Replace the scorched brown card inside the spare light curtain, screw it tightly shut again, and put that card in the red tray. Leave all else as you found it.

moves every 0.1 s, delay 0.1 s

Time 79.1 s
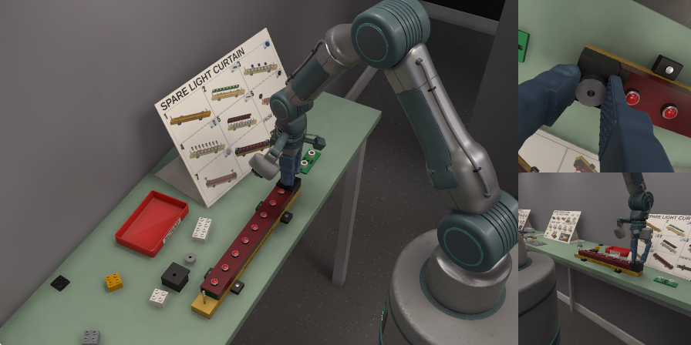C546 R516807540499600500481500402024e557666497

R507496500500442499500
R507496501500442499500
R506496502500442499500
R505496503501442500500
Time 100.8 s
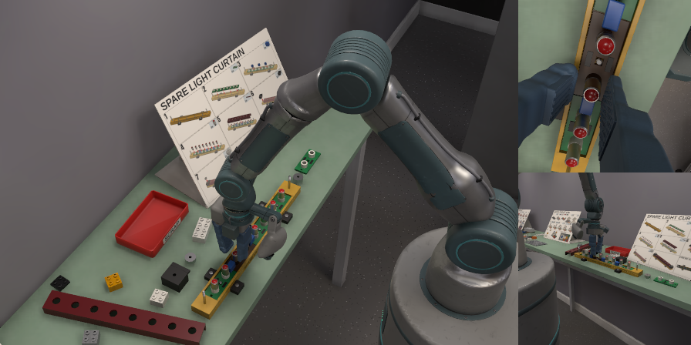C546 R486811485501600499587499451026e537667468

hold
hold
R501499500501500501474
hold
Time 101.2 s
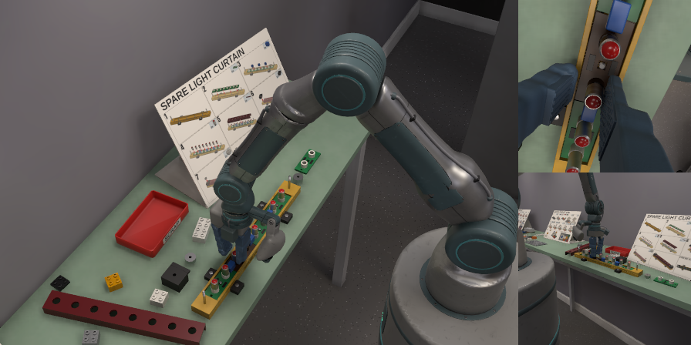C546 R486813485500600499587499451026e536668468

hold
hold
R501497500
R501490500
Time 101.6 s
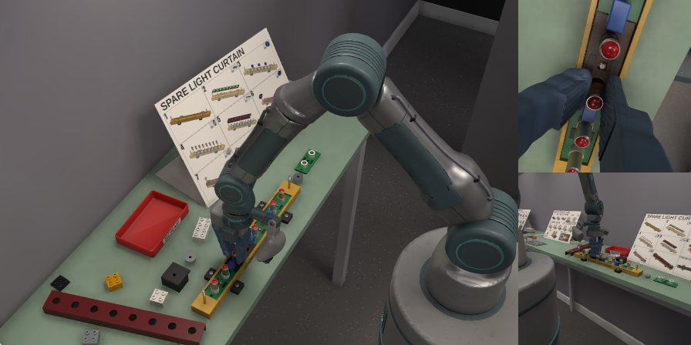C546 R486813485500600500587500451014e536668468

R501483500
R501481500
R501483500
R501490500
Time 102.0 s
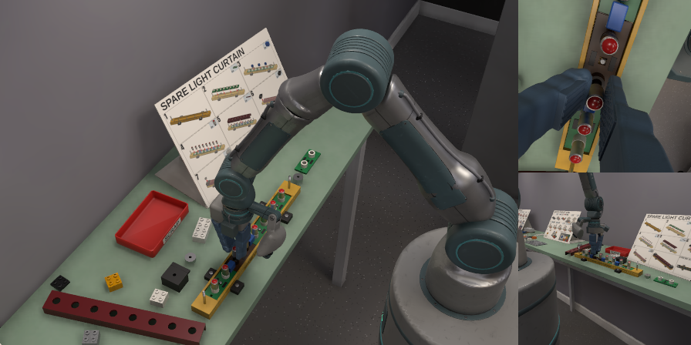C546 R486808485499600500587501451014e539665467

hold
hold
R504486504
R508476511
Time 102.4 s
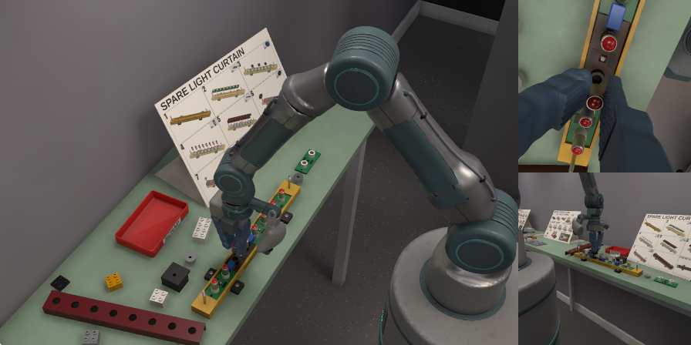C546 R486805485500600500587500451014e542663467

R516479527499500500500
R523492541499500499500
R526499549
R528500550
